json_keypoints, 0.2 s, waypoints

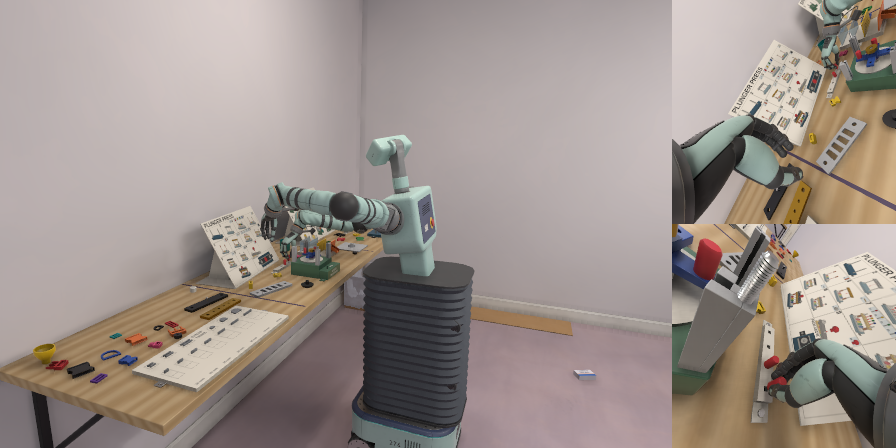R 618 -32 44, 0 0 -100, 50 87 0, 6, tips 13 30 104, 20 47 105, 6 51 105. L 465 387 251, 0 0 -100, -88 48 -1, 23, tips 12 -22 105, 20 -57 105, 6 -57 105. Base. Camera -419 1827 687, 38 -90 -22, -92 -39 1
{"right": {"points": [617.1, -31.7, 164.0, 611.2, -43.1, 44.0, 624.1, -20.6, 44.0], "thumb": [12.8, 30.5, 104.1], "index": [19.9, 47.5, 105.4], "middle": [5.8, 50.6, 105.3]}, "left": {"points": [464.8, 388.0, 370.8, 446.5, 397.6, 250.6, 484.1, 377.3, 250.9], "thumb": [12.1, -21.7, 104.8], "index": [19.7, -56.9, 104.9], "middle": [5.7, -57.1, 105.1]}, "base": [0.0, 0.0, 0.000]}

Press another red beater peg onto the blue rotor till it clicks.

{"right": {"points": [611.5, -27.1, 233.7, 605.8, -36.0, 113.8, 615.7, -18.7, 113.7], "thumb": [14.2, 42.3, 100.2], "index": [19.4, 42.7, 103.6], "middle": [5.4, 45.2, 102.8]}, "left": {"points": [464.9, 387.3, 370.8, 446.5, 397.9, 250.8, 483.8, 377.2, 250.8], "thumb": [12.2, -21.5, 104.8], "middle": [5.7, -57.0, 105.1]}, "base": [0.1, -0.6, 0.000]}
